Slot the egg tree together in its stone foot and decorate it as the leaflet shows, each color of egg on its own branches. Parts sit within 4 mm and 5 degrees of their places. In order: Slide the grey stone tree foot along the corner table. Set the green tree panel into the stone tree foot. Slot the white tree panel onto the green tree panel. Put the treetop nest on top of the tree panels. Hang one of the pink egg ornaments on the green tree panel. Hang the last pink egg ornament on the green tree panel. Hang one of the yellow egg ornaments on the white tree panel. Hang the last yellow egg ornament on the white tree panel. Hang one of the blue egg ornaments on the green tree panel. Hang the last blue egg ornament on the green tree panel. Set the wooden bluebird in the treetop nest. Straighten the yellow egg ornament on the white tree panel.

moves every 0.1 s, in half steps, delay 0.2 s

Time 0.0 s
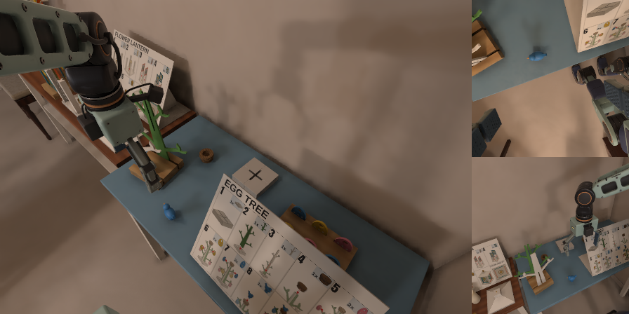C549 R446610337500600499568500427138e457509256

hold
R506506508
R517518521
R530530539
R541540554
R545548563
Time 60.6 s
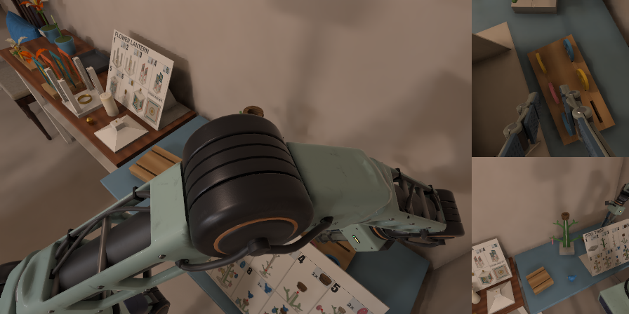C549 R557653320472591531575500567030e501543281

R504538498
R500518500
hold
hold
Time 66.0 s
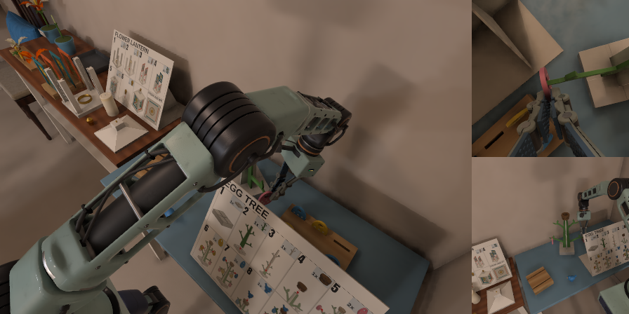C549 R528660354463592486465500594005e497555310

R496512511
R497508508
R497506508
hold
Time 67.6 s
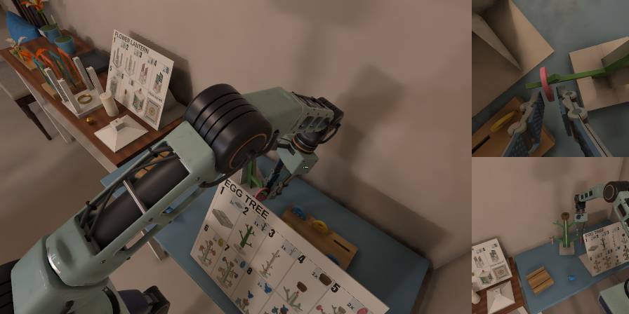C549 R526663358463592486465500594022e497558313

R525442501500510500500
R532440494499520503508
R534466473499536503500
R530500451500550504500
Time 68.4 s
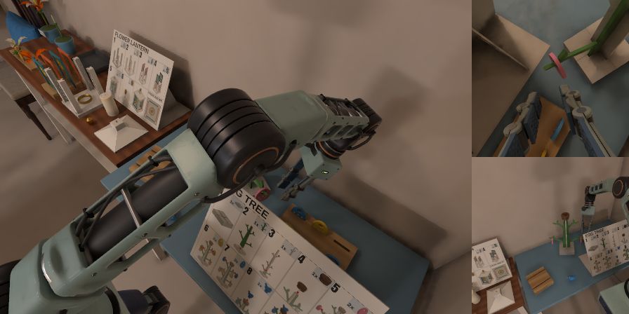C549 R536653350459591501501500600030e500553303

R524508449502556504500
R524510449502554504500
R522520454501548502500e500484467
R519530465501538502500
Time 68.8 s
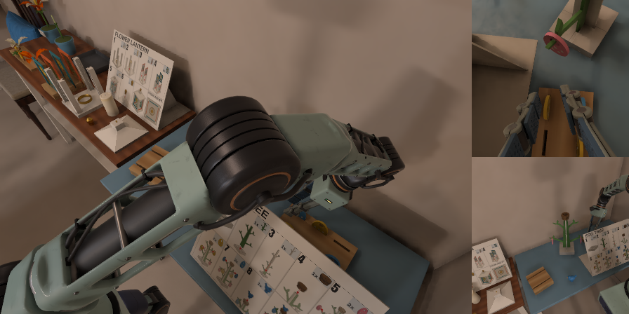C549 R540655340460590519542499591030e501547292

R509536482501522502500
R503536492
R500522500500502500500
hold
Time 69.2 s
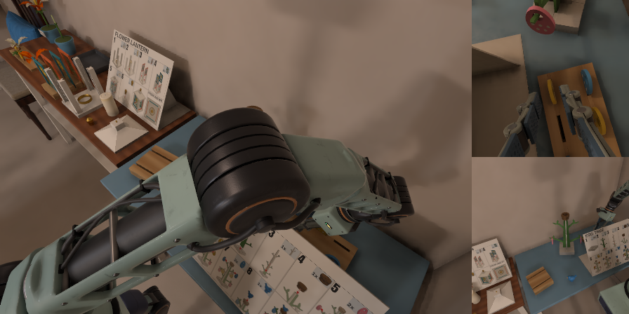C549 R544661332466589531566500575030e502546286

hold
hold
R500512500
R501526497500498500500
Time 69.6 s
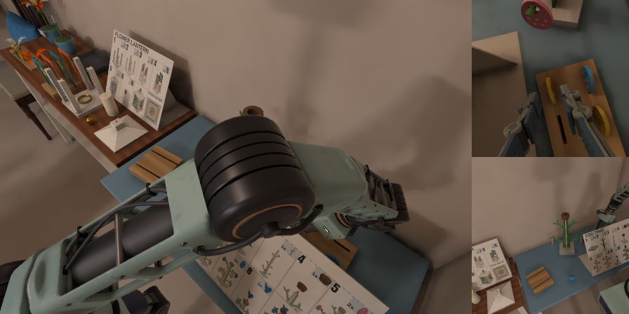C549 R544664332466589531567500574030e503547286

R501540497498498501500
R500548500
R500548500
R500540500500500500494
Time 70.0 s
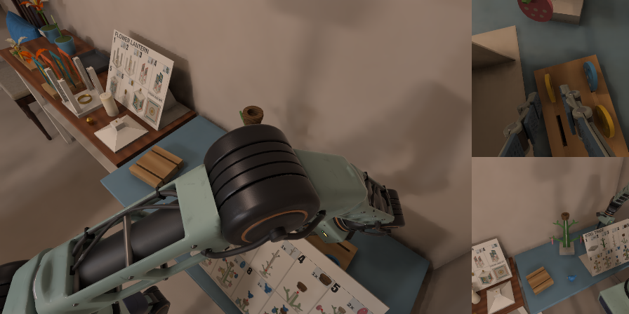C549 R544672332465589530566501575030e506552287

R500530500
R500522500
R502512499
hold
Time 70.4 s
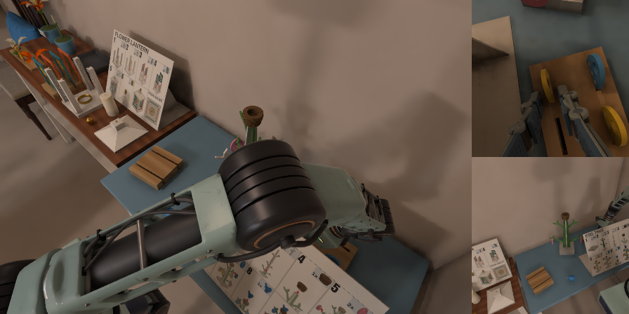C549 R544679332465589530566501575024e509557287

R500500500
R500498500500500500476
hold
R500500500
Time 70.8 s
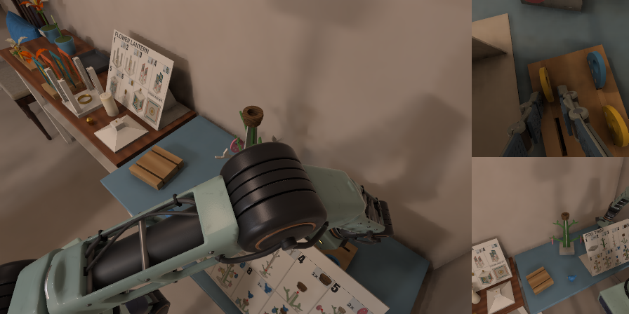C549 R544679332465589530566501575022e509557287

hold
hold
hold
hold
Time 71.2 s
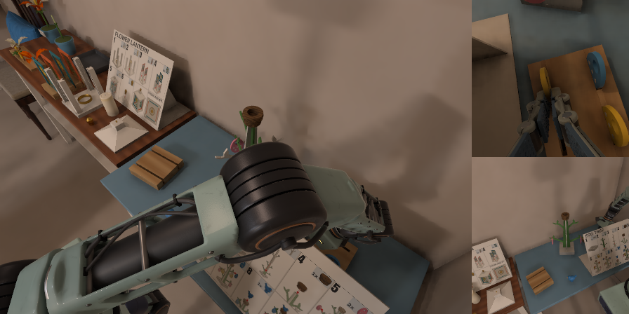C549 R544679332465589530566501575006e509557287

hold
R500480500
R500456500
R504432503499502498500
R511420510500504500500
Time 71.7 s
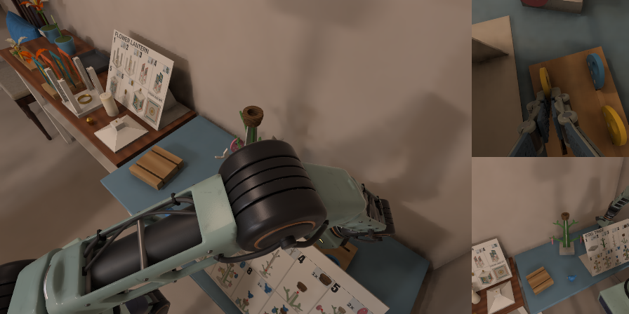C549 R544675332465589530566500575005e507554286

R530424530500508500500
R547436553500512500500e495504527
R552454573500516500500e503522539
R547470586499520498500
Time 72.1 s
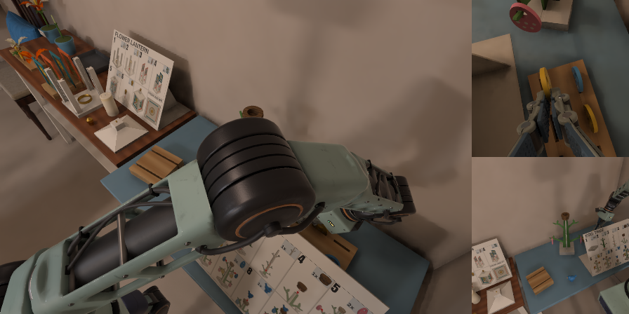C549 R549661336468589531570500572005e504549287

R528480593499524498500
R506482597499528498500
R483478594500530496500
R468472591500528496500
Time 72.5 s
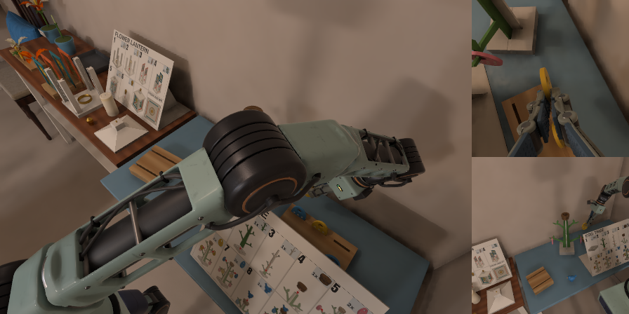C549 R557654357474590535582501558005e503554298

R455468583499524498500
R453466578500522500500
R457466569499516498500
R466468558500510500500
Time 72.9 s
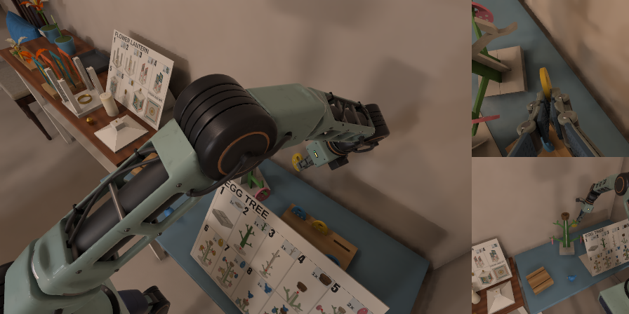C549 R549647376483591538591500541005e494546305

R475476545500506500500
R484484532500504500500
R492492517
R498498505
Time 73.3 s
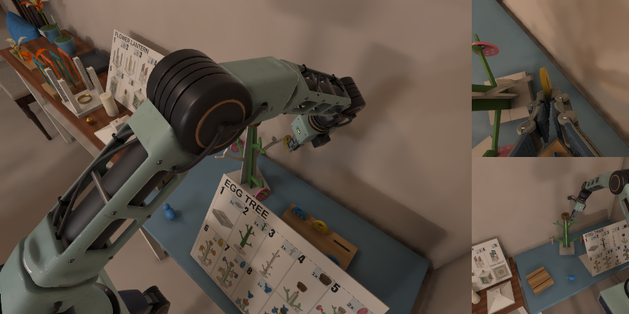C549 R543642386485591539593500536005e489543310

hold
hold
R492502497501502502500
R485504496502502504500
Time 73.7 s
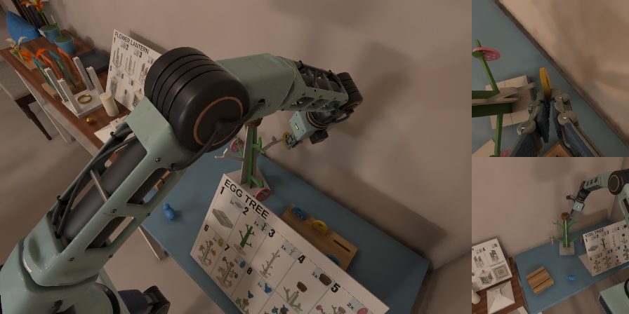C549 R543641387485591539593500536005e489544310

R479504492
R478504491
R481508492
R486514493
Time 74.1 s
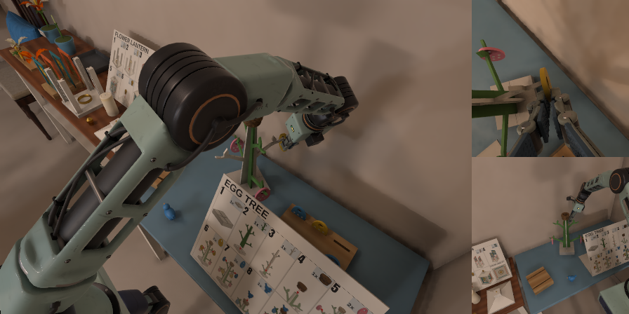C549 R539642386484590540594501535005e488542309

R487516495
R489512496
R491508495
R492506497e492496506
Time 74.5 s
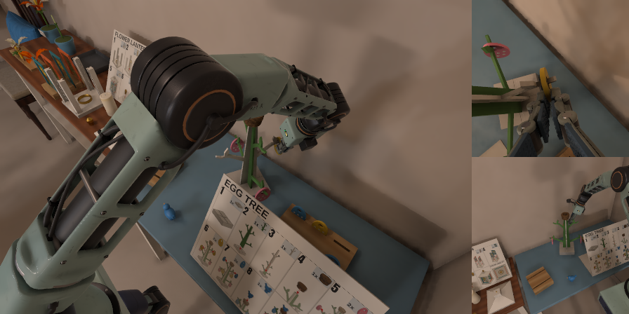C549 R536645384484590540594501535005e487540308

R495502498e492496506
hold
R499500498
R500500500498500501516
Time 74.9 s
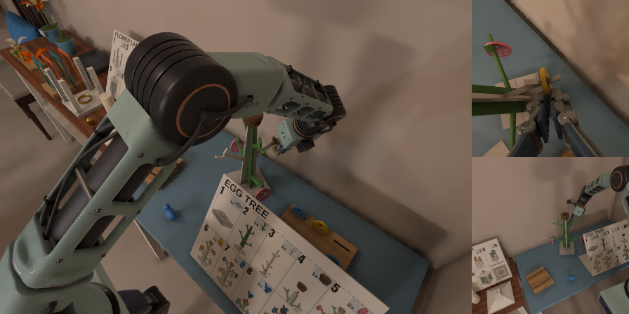C549 R534646384484590540594501535005e486539308

hold
hold
hold
hold
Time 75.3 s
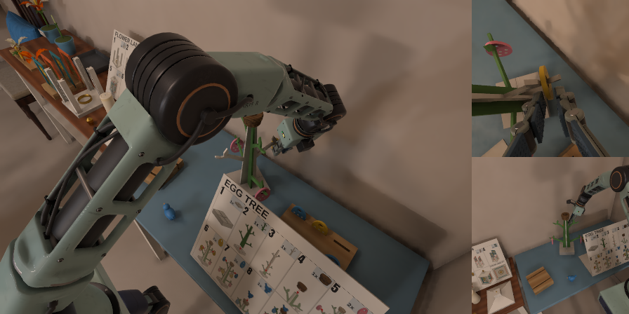C549 R534646384484591539594501535022e485539308

hold
hold
hold
hold
